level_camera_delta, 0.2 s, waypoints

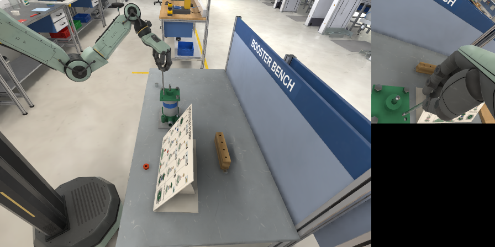R -97 433 883, 4 100 -2, 89 -5 -44, 7, tips 20 40 149, 31 62 149, 9 71 150, -13 51 68. Base. Camera 808, 3 68 73, 100 -4 0

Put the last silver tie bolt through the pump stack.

R495503493500500500493t500515496i499498500m499488494r500500500 B500500500
